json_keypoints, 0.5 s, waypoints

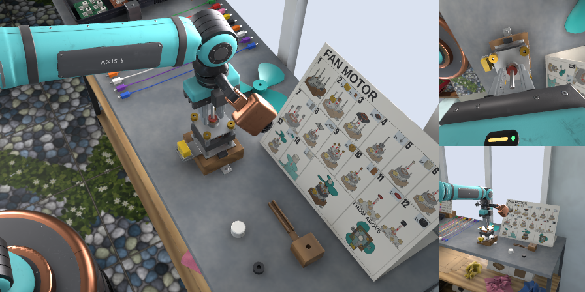R 675 120 140, 0 0 -100, 96 27 0, 29. Camera 542 -517 926, 13 57 -81, 97 -23 0
{"arm": {"points": [675.2, 120.1, 259.6, 651.6, 113.3, 139.6, 698.6, 126.7, 139.6]}}

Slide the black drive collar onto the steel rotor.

{"arm": {"points": [676.0, 117.7, 291.0, 652.7, 110.9, 170.9, 699.7, 124.3, 171.0]}}
